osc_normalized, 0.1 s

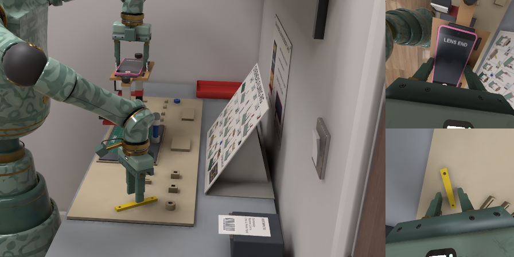R 483 -362 45, 0 0 -100, -57 82 0, 38. L 416 22 278, -2 -1 -100, 100 -1 -2, 73. Base. Camera 656 -1549 741, -3 92 -39, 100 5 4

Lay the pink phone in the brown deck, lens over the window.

[0.000, 0.000, 0.000, 0.000, 0.000, 0.000, 0.30, 0.003, -0.002, -0.009, -0.001, -0.041, 0.000, -0.15, 0.000, 0.000, 0.000]
